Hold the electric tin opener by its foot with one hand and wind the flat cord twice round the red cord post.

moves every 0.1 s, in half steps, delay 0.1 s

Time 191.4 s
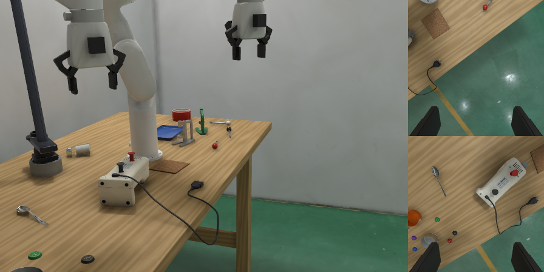C516 R430546502500600500583500556089e324487514 L531536572500600500583500556089e430486601

hold
R498504500502506502500 L497504496502510500500
R494510501506514503495 L491508491502528502497
R490520501509526505500 L482516483506552503500
R484528500515538508491 L474522480508572503497
R482534500517544508500 L469528474510586501500
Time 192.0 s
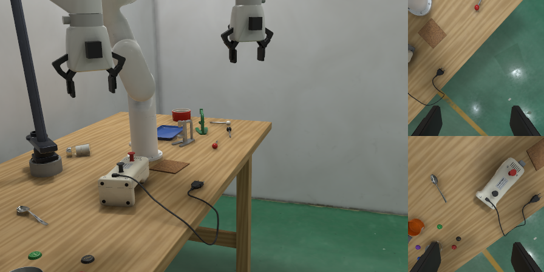C516 R429549503497600506591500542084e325487514 L528539570499600504596500527084e429486602

R482536500519546507493 L469530474510590501500
R484534502520546505500 L469530474510590499500
R482534500520546503496 L467528473510590497496
R482536502520546503500 L467528473509590495500
R484532502520546499496 L467530475509590495497
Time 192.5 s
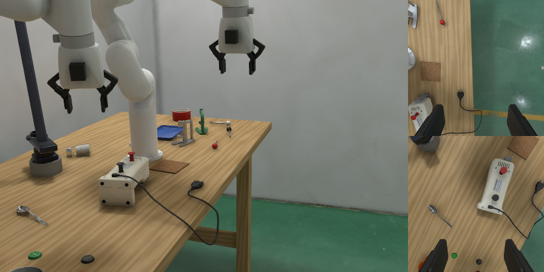C516 R424558503499597524600500503073e321486513 L520546563506599511587500450079e422487606

R484536502520546499500 L469530476507590493500e455514522
R484536502521546497496 L469530474505588491500
R483536504521544495500 L469530474503588490500
R482538500519546492496 L467530475503590490496
R484538502517546490500 L469530478501588490500
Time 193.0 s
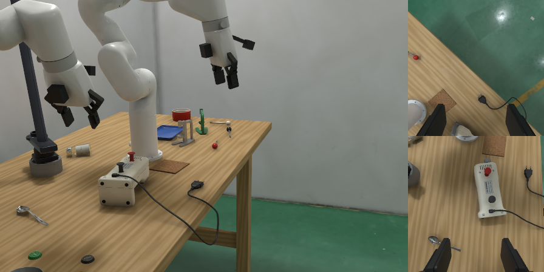C516 R420568503515591538593500463063e313485515 L512554557521598505525500403074e411491614

R483538504517544490496 L469532476499588490497
R484540502518546488500 L469534476499590490500
R485540504516544488496 L469534476497590490497
R487542506514544486500 L469534478495590491500
R487542506512544485497 L471536478493588491500
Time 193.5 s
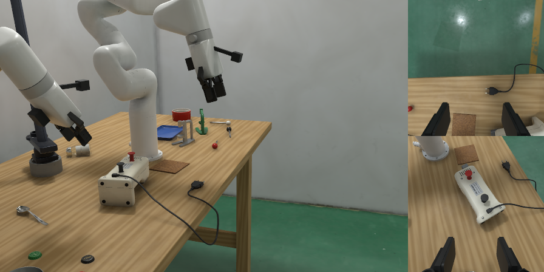C516 R417577505539583540572500430056e304484518 L504563551526596486449501414068e409496630

R485546506512544485500 L471536476491588493500
R487546506510540485497 L471538476491586495496
R489552507508538485500 L471540476491588495500
R491554507506536485500 L471542476490586497497
R489564505504530488500 L473546478490586499500
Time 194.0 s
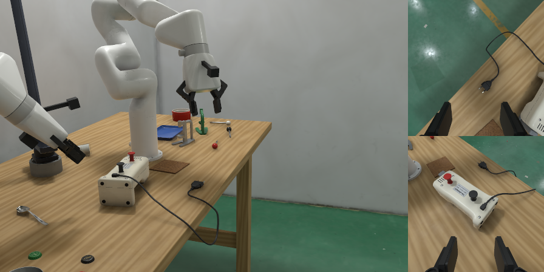C516 R413591506563573528541500409050e302485518 L496573544507592462402500481062e420496643

R492570503503522492500 L475550478490586501500
R501572504 L475560478490582501500
R513568508500504498500 L477568477490574501500
R521564511 L482588483492556501500
R527556512 L491608491496532501500
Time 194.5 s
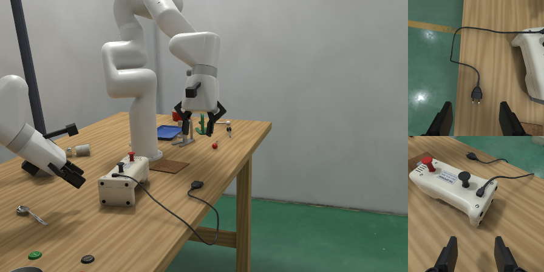C516 R415607507566571524534500406050e319486515 L491589539483589459408500539062e441491639

R527542508 L496604497
R521528507 L500582500
R514514504 L502546502
R506506501 L500522502
hold
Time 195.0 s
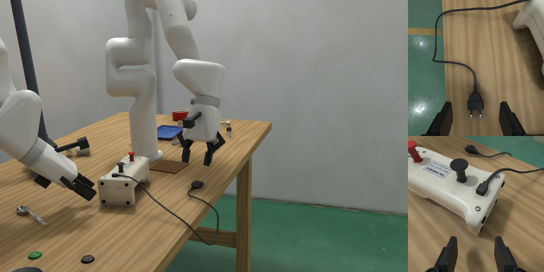C516 R419614509566571524534500406050e329488513 L490606539480589459410500543062e452487626

hold
L500498500
R502502500 L500504500500500500493
R513510506 L500530500500498500500
R523520511 L500556500500496500500e521492430
R528526514 L497568504500496500500e515492399
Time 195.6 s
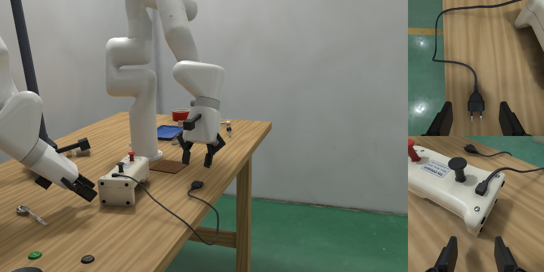C516 R421615509567571524534500406050e332489513 L490610539480589459410499543058e454486619

R525526511 L500562502
R519518507 L502542502
R510510503 L504520497
R504506501
hold
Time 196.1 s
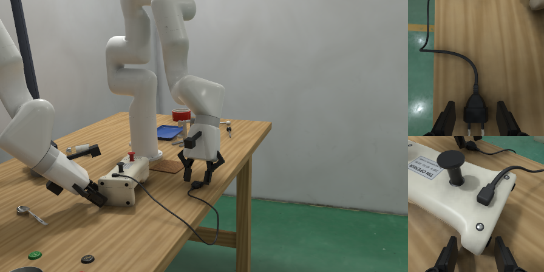C516 R425620511566571524534500406050e338492512 L490621539481589459409500541055e450486599

L500502502
R500498500500500500460 L498502502500500500460
R500498500500500500460 L500500500500500500460
R500500500500500500460 L500500500500500500460
R500500500500500500460 L500500500500500500460
